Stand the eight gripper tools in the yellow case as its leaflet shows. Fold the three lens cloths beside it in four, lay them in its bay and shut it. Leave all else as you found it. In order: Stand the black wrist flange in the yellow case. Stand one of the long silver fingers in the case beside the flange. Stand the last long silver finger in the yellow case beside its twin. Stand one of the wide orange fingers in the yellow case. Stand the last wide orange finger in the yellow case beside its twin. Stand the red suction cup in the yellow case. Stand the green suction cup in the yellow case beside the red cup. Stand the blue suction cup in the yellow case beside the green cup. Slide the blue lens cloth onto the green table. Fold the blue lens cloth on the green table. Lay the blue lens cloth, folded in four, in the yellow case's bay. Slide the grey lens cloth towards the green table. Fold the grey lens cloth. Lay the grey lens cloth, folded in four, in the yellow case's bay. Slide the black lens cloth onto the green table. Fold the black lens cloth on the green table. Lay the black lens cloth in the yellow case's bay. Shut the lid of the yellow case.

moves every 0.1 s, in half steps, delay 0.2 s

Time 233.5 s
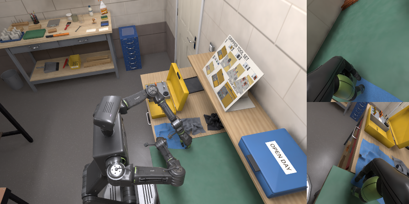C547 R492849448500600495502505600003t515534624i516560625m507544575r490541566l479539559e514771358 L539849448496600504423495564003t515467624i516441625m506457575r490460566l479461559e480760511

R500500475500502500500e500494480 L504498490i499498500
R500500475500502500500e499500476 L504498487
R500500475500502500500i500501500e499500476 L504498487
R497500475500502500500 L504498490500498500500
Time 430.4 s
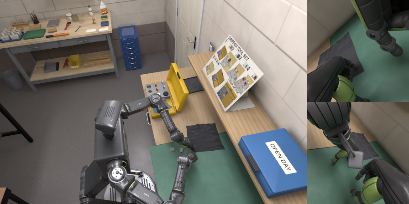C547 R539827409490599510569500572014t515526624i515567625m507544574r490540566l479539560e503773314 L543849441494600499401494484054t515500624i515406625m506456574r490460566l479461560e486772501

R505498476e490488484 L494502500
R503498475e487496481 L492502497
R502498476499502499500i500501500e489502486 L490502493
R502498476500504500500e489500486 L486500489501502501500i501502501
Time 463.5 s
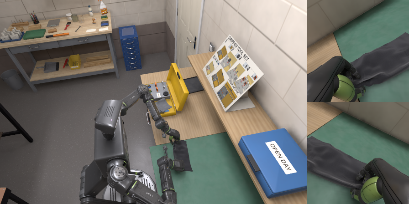C547 R524848410500598522600500503011t515528624i515565625m506543574r490540566l479539560e502791322 L521848456501597478400499494011t515472624i515435625m507456574r490460566l478461560e460774529

R496480499 L497480500
R496478499 L497476500
R496476499 L496474499
R499476499 L496476499
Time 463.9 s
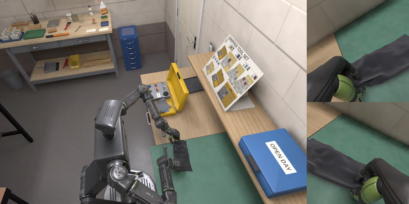C547 R524844410500598522600499503011t515528624i515565625m506543574r490540566l479539560e503790322 L520844456501597478400500494011t515472624i515435625m507456574r490460566l478461560e460772530

R497478500 L499478499
R497484500 L499484499
R499488499 L499488499
hold
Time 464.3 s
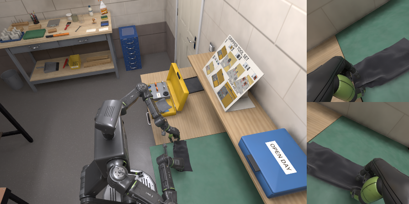C547 R523840410500597522600499503011t515528624i515565625m506543574r490540566l479539560e503788321 L520840456501597478400499494011t515472624i515435625m507456574r490460566l478461560e459770531

hold
L497498500
hold
Lt500501500i500499500
R499494493 L499496496501506499500e504488499
R500490483500498500500e496484482 L502494493501510499500t500502500i500498500e506486497
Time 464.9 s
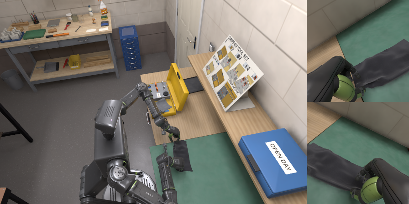C547 R523839409500598522600500503011t515528624i515565625m506543574r490540566l479539560e503787321 L520839456501597478400499494011t515472624i515435625m507456574r490460566l478461560e459770531

R503484475 L503490492503516500500
R505478468500496500500 L504488490504520499500t500503500i499496500
R506474458500494500500 L506486489506524497500
R508472453 L506484486506530500500t500504500i499496500
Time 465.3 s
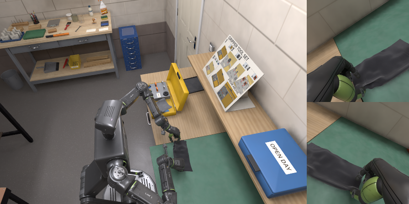C547 R524837405500598522600500504011t515528624i515565625m506543574r490540566l479539560e501784316 L521838455499598479400500503014t515474624i515433625m507456574r490460566l478461560e460767530

R509472452500496500500 L507484485506532500500i500497500
R510472453500494500500 L507488485506532497500t500504500i500496500
R510478465500494500500 L507492485506532497500
R506484477500496500500 L506494486504530499500t500504500i500497500
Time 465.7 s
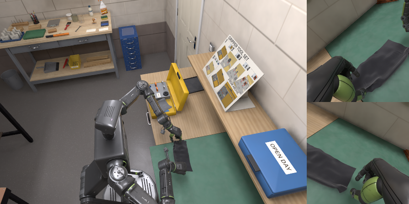C547 R526831395499598522600500508011t515528624i515565625m506543574r490540566l479539560e494778305 L522835452496599484403500525020t515478624i515428625m507456574r490460566l478461560e462762528

R504488484500496500500 L506496486503530497500e517476483
R504488484e489482486 L504498484503532497500t500504500i500497500
R506486483500496500500e486482483 L506498483503532497500
R506486483 L507498485503532497500t500504500i500496500
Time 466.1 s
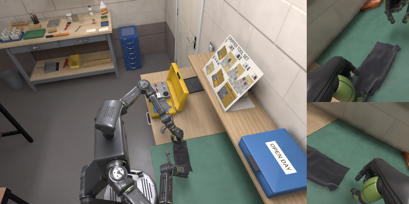C547 R528828390498598522599500511011t515528624i515565625m506543574r490540566l479539560e491775300 L524835449495599489412501547026t514482624i515425625m507456574r490460566l478461560e466757525

R506488483499496499500 L506500483503532497500
R506488483499496499500 L506500483504532496500t500503500i500497500
R506488483 L506500486503530494500i500498500
R506488483500496500500 L506500486501530496500t501503500i500497500
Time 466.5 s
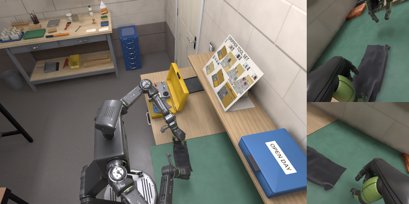C547 R530826386498598521599499514011t515528624i515565625m506543574r490540566l479539560e488773297 L526835445494600492426501567032t514486624i515421625m507456574r490460566l478461560e470754521

R506488483 L506500486503532497500t501503500i500497500
R506486483500496500500 L506500483503534497500t500504500i500496500
R506486483499496499500 L504500484503534497500t500503500
R506486486499496499500 L504502484504532496500t500503500i500498500
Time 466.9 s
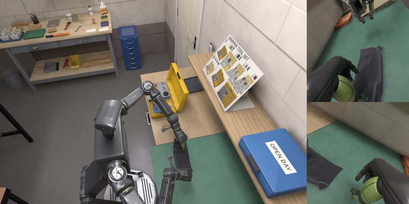C547 R531823383497598521599500516011t515528624i515565625m506543574r490540566l479539560e484771294 L528835442495600496444501583037t515489624i515417625m507456574r490460566l478461560e473759519

R506488489 L504504484504530496500
R506492489 L504508482501530496500t500501500
R504492490 L503512480501532496500
R503492492 L503516477501532496500e523526469
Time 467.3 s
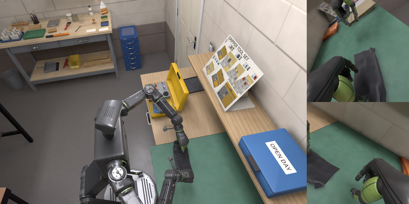C547 R533821379497598520598499519011t515528624i515565625m506543574r490540566l479539560e482770293 L529836438497600499465500594042t515492624i515415625m507456574r490460566l478461560e477765515

R503494494 L503516480501528496500e520518472
R501496496 L502512484501522499500
R500496497 L500508489501516499500
R500494500 L500504492500512497500
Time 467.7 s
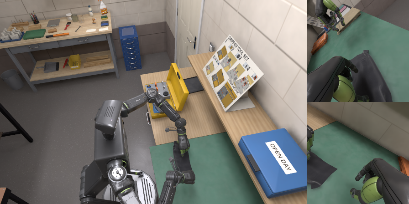C547 R534820377497598520598499519011t515528624i515565625m506543574r490540566l479539560e481770292 L530840434499600500487500599042t515492624i515415625m507456574r490460566l478461560e481770509

R499496501
hold
hold
hold
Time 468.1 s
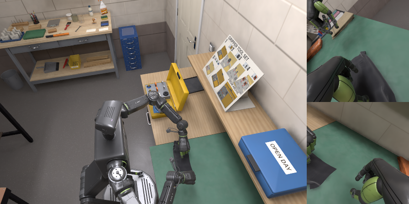C547 R535820377497598520598499519011t515528624i515565625m506543574r490540566l479539560e481770292 L531841432500600501494499600042t515492624i515415625m507456574r490460566l478461560e482771508

hold
R497498503 L497498503
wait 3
L497502503
L497504503
L496508501
L496510501
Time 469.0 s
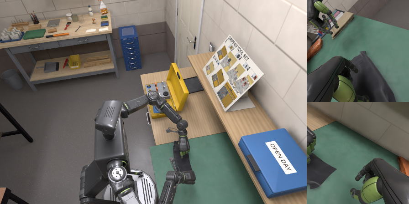C547 R534820377497598520598499519011t515528624i515565625m506543574r490540566l479539560e481770292 L530842432500600501494499600042t515492624i515415625m507456574r490460566l478461560e481772508

L496514501
L494516503
L494518503
L496516501
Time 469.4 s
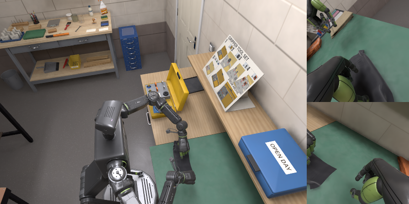C547 R534820377497598520598499519011t515528624i515565625m506543574r490540566l479539560e481770292 L530845433500600501494499600042t515492624i515415625m507456574r490460566l478461560e481773508

L497514500
L496512501
L497508503
L499504501
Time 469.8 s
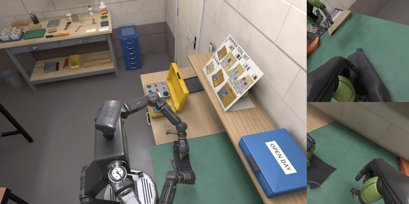C547 R534820377497598520598499519011t515528624i515565625m506543574r490540566l479539560e481770292 L530848433500600501494499600042t515493624i515415625m507456574r490460566l478461560e481776508

L499502501
hold
hold
L499502499t500498500i500502500
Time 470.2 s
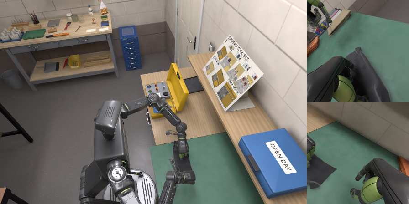C547 R534820377497598520598499519011t515528624i515565625m506543574r490540566l479539560e481770292 L530849433500600500494500600042t515493624i515415625m507456574r490460566l478461560e481776508

Lt500494500i500506500m500500499r500500498l500500499
L497502497t501489500i501511500m500500497r500500497l501500497
L497502497t500487499i501512499r500500497
L497504497t500487499i501513499m500500497r500500497l501499497
L499504499503500500500t500487498i501512498m500500497r500500497
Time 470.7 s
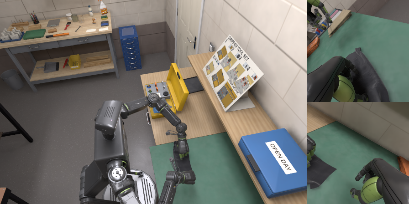C547 R534820377497598520598499519011t515528624i515565625m506543574r490540566l479539560e481770292 L530849432500600500494500600031t515485624i515422625m507456572r490460564l479461558e481776507

L499502499t500493499i500507499m500500497r500500497l500500498
L499502499i500503500l500500498
L497500497t500502501i500498501m499500500r499500500l501500500
L497500497t500505501i500494501m500501503r500500503l501501502
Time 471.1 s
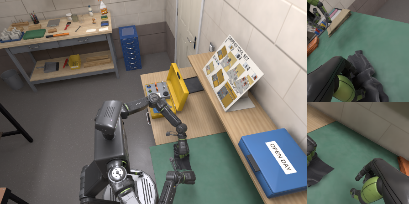C547 R534820377497598520598499519011t515528624i515565625m506543574r490540566l479539560e481770292 L530850431500600501494499600012t515472623i516435624m507456568r490460560l479460555e482776506

L499502496t500507501i499491501m500502504r500500504l501502503
Lt500505501i499494501m500501504r500501503l500501503
L497502497i499495502m500499504r500500502
L497502497t500499500i499499501r500499502l500499502
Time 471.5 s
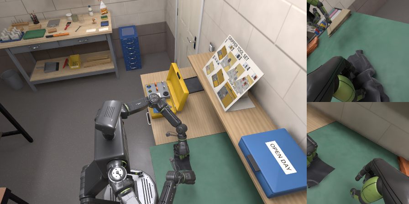C547 R534820377497598520598499519011t515528624i515565625m506543574r490540566l479539560e481770292 L530849430500600501494499600018t515477624i516430624m506458571r490460563l479461557e482776505

L497502497t500493499i500502500m500499501
L499504496t501487498i501508498m500500497r500499498l500499499
L499504496503500500500t501485497i502511497l500500497e506496489
L499502499t501489498i501510498m500500497r500500497e504490493
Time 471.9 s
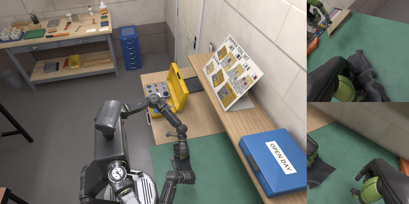C547 R534820377497598520598499519011t515528624i515565625m506543574r490540566l479539560e481770292 L530849429500600501494499600015t515474624i515432625m506457574r490460565l479461559e483776505

L499500499t500493498i500507499m500500497r500500497l501500498
L497498497t500495499i500505500m500500497l501499498
L497498497t500495499m500500497r500500497l501499498
L497500497t500495499i500504499m500500497l500500498
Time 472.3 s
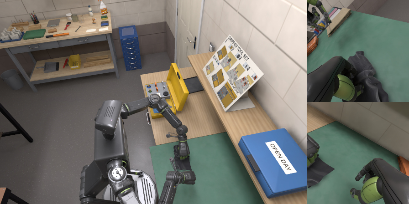C547 R535820377497598520598499519011t515528624i515565625m506543574r490540566l479539560e481770292 L530850428500600502494498600000t516462621i516443622m507457569r490459561l479460556e484775504

L497500497t501494499i501505499m500500497r499500497l500500498
L497500494t501493498i501506498m500500497l500500498
Lm500499498r500499498
L499500496t500493498i501506498m500499498l500499499
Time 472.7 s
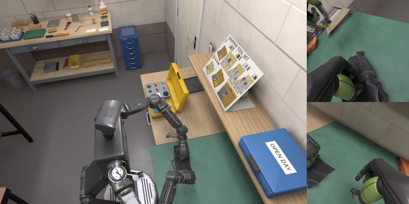C547 R534820377497598520598499519011t515528624i515565625m506543574r490540566l479539560e481770292 L530850427500600502494498600000t516460622i517444623m507457565r490459558l479460553e484775503

L497500497m500499499r500499499l500499499
L497500497m500499499r499499499
L497500497i501507498l500499499
L499500496r500499499
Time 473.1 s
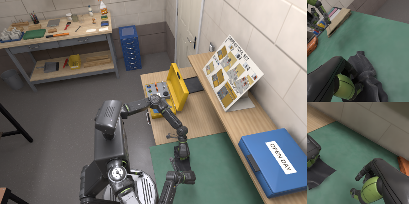C547 R534820377497598520598499519011t515528624i515565625m506543574r490540566l479539560e481770292 L530850426500600502494498600000t516460622i517444623m507456563r490459557l478459551e484775502

L499500496503500500500t501493498r500499499
Lt501492498
L499500499500500500500
Li501508497
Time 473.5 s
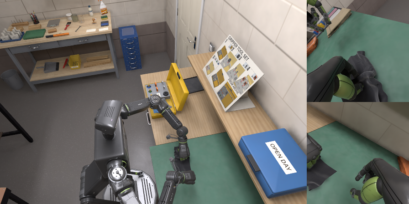C547 R534820377497598520598499519011t515528624i515565625m506543574r490540566l479539560e481770292 L530850425500600504494497600000t516460622i517444623m507455563r490457556l478458551e485775501

Lt500491497
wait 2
L497496503
L497490503
L499484501
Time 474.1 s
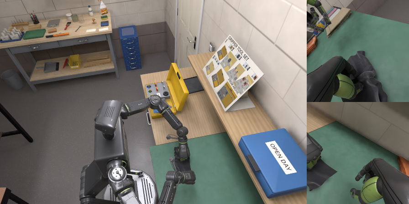C547 R534820377497598520598499519011t515528624i515565625m506543574r490540566l479539560e481770292 L530849425500600503494497600000t516459623i516444624m507455563r490457556l478458551e485775501

L499478501
L499472501
L499468501499500499500
L499468501497500500500
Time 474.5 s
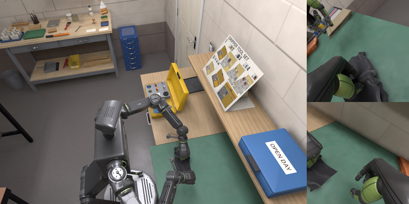C547 R535820377497598520598499519011t515528624i515565625m506543574r490540566l479539560e481770292 L530845425500600503494497600000t516459623i516444624m507455563r490457556l478458551e485773502

L499468501
L497468503e500480503
L497468500e499478504
Re501496501 L497470500e500484503
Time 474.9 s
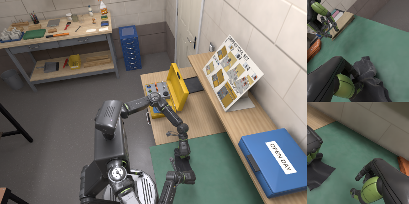C547 R535820377497598520598499519011t515528624i515565625m506543574r490540566l479539560e481770292 L530839425500600502494498600000t516459623i516444624m507455563r490457556l478458551e484769503

L496472501e497486506
R499496501500498500500 L499468501497500500500e499482504
L497470503e499488504
L500466503
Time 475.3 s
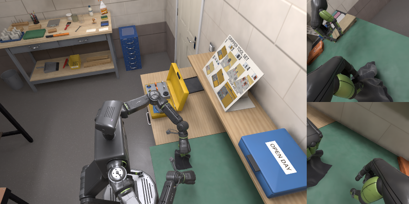C547 R534820377496598520598500519011t515528624i515565625m506543574r490540566l479539560e481770292 L530833425500600501494499600000t516459623i516444624m507455563r490457556l478458551e484765504

L499470501
L497468500
L496468501
L497470503499500499500
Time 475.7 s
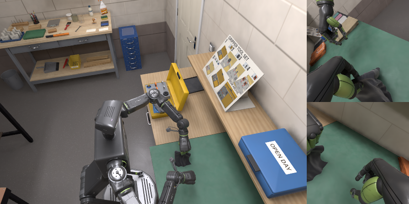C547 R535820377496598520598500519011t515528624i515565625m506543574r490540566l479539560e481769292 L530826425500600501494499600000t516459623i516444624m507455563r490457556l478458551e484762505

L499468501
L499472501
L497476500499500501500
L497482500
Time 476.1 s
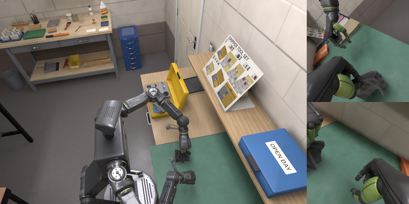C547 R534820377496598520598500519011t515528624i515565625m506543574r490540566l479539560e481769292 L530820425500600501494499600000t516459623i516444624m507455563r490457556l478458551e483760506

L499488501
hold
L497496503
hold
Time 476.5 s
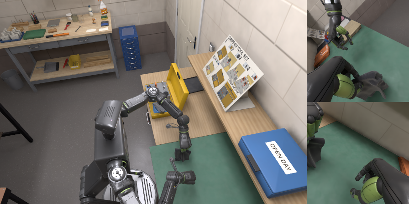C547 R535820377496598520598500519011t515528624i515565625m506543574r490540566l479539560e481769292 L530818425500600500494500600000t516459623i516444624m507455563r490457556l478458551e483759506

hold
hold
hold
hold
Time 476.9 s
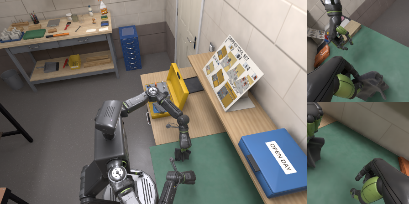C547 R534820377496598520598500519011t515528624i515565625m506543574r490540566l479539560e481769292 L530817425500600500494500600000t516459623i516444624m507455563r490457556l478458551e483759506

hold
hold
hold
hold
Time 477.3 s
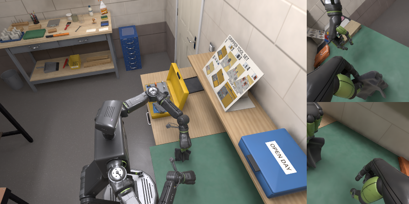C547 R535820377496598520598500519011t515528624i515565625m506543574r490540566l479539560e481769292 L530817425500600500494500600000t516459623i516444624m507455563r490457556l478458551e483759506

L497498506
L494498511
L490498518e490496515
L490498524500498497500e488490517
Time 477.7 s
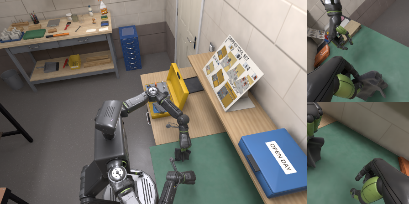C547 R535820377496598520598500519011t515528624i515565625m506543574r490540566l479539560e481769292 L530818426500600500494500600000t516459623i516444624m507455563r490457556l478458551e482759507

L487498530
L485500534
L485496537500498500500
L485498537
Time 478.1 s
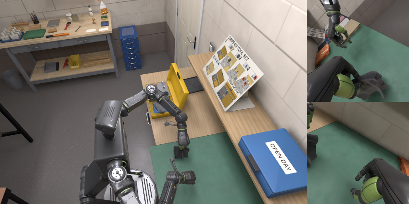C547 R534820377496598520598500520011t515528624i515565625m506543574r490540566l479539560e481769292 L528818432501600500493500600000t516459623i516444624m507455563r490457556l478458551e479758512

L485498534500498497500
L485500531
L485498534
L484498535500498500500
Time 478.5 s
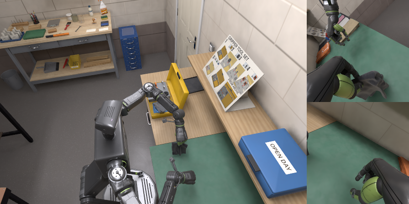C547 R534820377496598520598500519011t515528624i515565625m506543574r490540566l479539560e481769292 L525818439502600500491500600000t516459623i516444624m507455563r490457556l478458551e474758518

L485500534e479494521
L487500532e479498521
L487498532501498499500e479502521
L485498534e473498524
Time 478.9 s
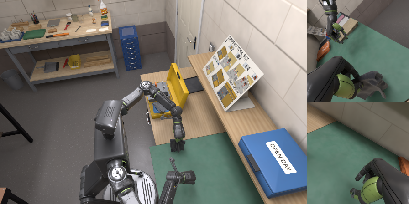C547 R534820377496598520598500519011t515528624i515565625m506543574r490540566l479539560e481769292 L522818446503600500490500600000t515459623i516444624m507455563r490457556l478458551e469758523

L484500535500498500500
L485498537499498499500
L485496534
L485498531501498499500
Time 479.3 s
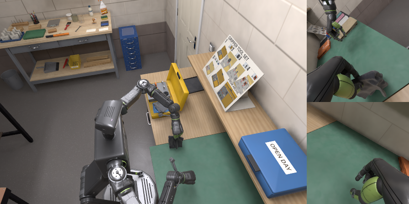C547 R534820377496598520598500519011t515528624i515565625m506543574r490540566l479539560e481769292 L519818454504600500489500599000t515459623i516444624m507455563r490457556l478458551e463759528

L487498532
L485498534
L485500534499498499500
L487500532
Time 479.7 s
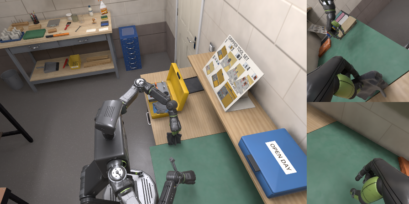C547 R534820377496598520598500519011t515528624i515565625m506543574r490540566l479539560e481769292 L517818461504600501488500599000t515459623i516444624m507455563r490457556l478458551e457759532

L487500532501498499500
L487502532e474494514
L488502534500498497500
L488502534
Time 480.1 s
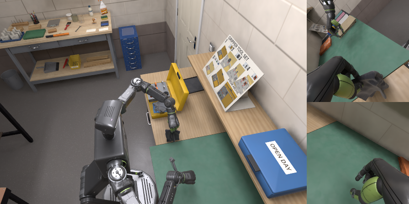C547 R534820377496598520598500520011t515528624i515565625m506543574r490540566l479539560e481769292 L514818468505600501486500599000t515459623i516444624m507455563r490457556l478458551e451760535

L488504534
L490504532500500497500
L491506534501498496500
L490510532
